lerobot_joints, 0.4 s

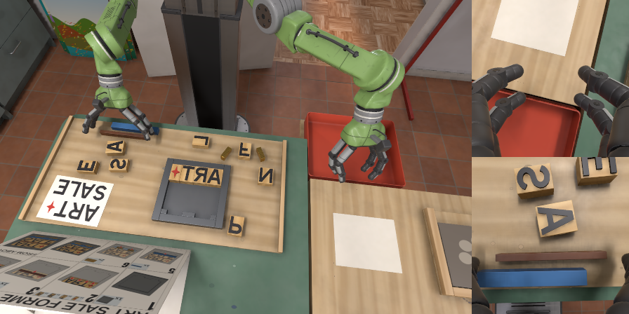R joints -9 -54 49 104 19 -82 123, 397 -168 48, 50 0 -86, 0 -100 0, 126, tips 18 -93 134, 18 92 135, -18 91 136, -18 -92 135. L joints 45 -31 87 45 43 -90 84, 470 495 119, 49 11 -87, 23 -97 0, 60, tips 18 38 147, 18 -38 146, -18 -38 147, -18 38 147. Torso joints 795. Base. Camera 802 214 751, -47 -3 -88, -12 99 3
{"right_j1.pos": -8.6, "right_j2.pos": -53.9, "right_j3.pos": 48.7, "right_j4.pos": 104.4, "right_j5.pos": 18.8, "right_j6.pos": -81.9, "right_j7.pos": 122.8, "right_grip.pos": 100, "right_thumb_x.pos": 18.4, "right_thumb_y.pos": -92.7, "right_thumb_z.pos": 133.7, "right_index_x.pos": 18.4, "right_index_y.pos": 91.5, "right_index_z.pos": 135.4, "right_middle_x.pos": -18.4, "right_middle_y.pos": 91.2, "right_middle_z.pos": 135.6, "right_ring_x.pos": -18.4, "right_ring_y.pos": -92.0, "right_ring_z.pos": 135.0, "left_j1.pos": 45.3, "left_j2.pos": -31.2, "left_j3.pos": 87.2, "left_j4.pos": 45.3, "left_j5.pos": 42.7, "left_j6.pos": -90.3, "left_j7.pos": 84.5, "left_grip.pos": 48, "left_thumb_x.pos": 18.4, "left_thumb_y.pos": 38.1, "left_thumb_z.pos": 146.7, "left_index_x.pos": 18.4, "left_index_y.pos": -37.9, "left_index_z.pos": 146.4, "left_middle_x.pos": -18.4, "left_middle_y.pos": -37.9, "left_middle_z.pos": 146.5, "left_ring_x.pos": -18.4, "left_ring_y.pos": 37.9, "left_ring_z.pos": 146.6, "t1.pos": 795.4, "forward.pos": 0.0, "left.pos": 0.0, "turn_left.pos": 0.0}

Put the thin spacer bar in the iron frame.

{"right_j1.pos": -8.2, "right_j2.pos": -53.0, "right_j3.pos": 47.1, "right_j4.pos": 102.8, "right_j5.pos": 18.2, "right_j6.pos": -79.1, "right_j7.pos": 120.9, "right_grip.pos": 100, "right_thumb_x.pos": 18.4, "right_thumb_y.pos": -86.6, "right_thumb_z.pos": 138.1, "right_index_x.pos": 18.4, "right_index_y.pos": 81.6, "right_index_z.pos": 140.6, "right_middle_x.pos": -18.4, "right_middle_y.pos": 81.8, "right_middle_z.pos": 140.8, "right_ring_x.pos": -18.4, "right_ring_y.pos": -81.7, "right_ring_z.pos": 140.1, "left_j1.pos": 45.3, "left_j2.pos": -31.2, "left_j3.pos": 87.2, "left_j4.pos": 45.3, "left_j5.pos": 42.7, "left_j6.pos": -90.3, "left_j7.pos": 84.5, "left_grip.pos": 48, "left_thumb_x.pos": 18.4, "left_thumb_y.pos": 37.6, "left_thumb_z.pos": 146.7, "left_index_x.pos": 18.4, "left_index_y.pos": -38.1, "left_index_z.pos": 146.4, "left_middle_x.pos": -18.4, "left_middle_y.pos": -38.4, "left_middle_z.pos": 147.0, "left_ring_x.pos": -18.4, "left_ring_y.pos": 38.2, "left_ring_z.pos": 146.7, "t1.pos": 795.4, "forward.pos": 0.1, "left.pos": -0.1, "turn_left.pos": 0.0}
